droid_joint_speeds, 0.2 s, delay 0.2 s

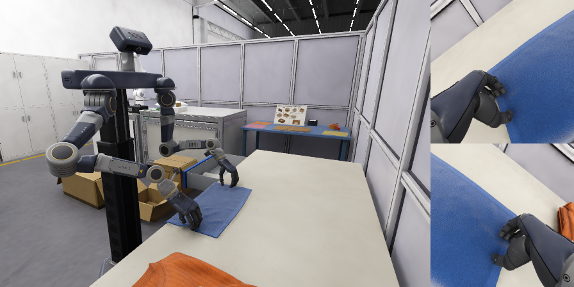R joints 63 56 -112 90 31 -37 50, 500 -186 817, 0 14 -99, 99 13 2, 37, tips 15 19 125, 21 71 125, 4 71 125, -12 70 122, -28 72 109. L joints 46 4 -40 95 15 -60 -8, 483 201 817, 2 -14 -99, -100 4 -2, 38, tips 16 -18 124, 21 -70 125, 4 -72 125, -13 -69 122, -28 -72 109. Torso joints 640. Base. Camera 956 -849 1346, -45 86 -25, 89 46 1

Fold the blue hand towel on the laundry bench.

[0.00, 0.00, 0.00, 0.00, 0.00, 0.00, 0.00, 0.76, -0.004, 0.014, -0.005, 0.000, -0.024, -0.004, 0.000, -0.012, -0.004, 0.000, -0.014, 0.000, 0.000, -0.015, 0.000, 0.00, 0.00, 0.00, 0.00, 0.00, 0.00, 0.00, 0.73, 0.002, -0.008, 0.000, 0.000, 0.014, 0.001, 0.000, 0.011, 0.001, 0.000, 0.015, 0.000, 0.000, 0.015, 0.000, 0.000, 0.000, 0.000, 0.00]
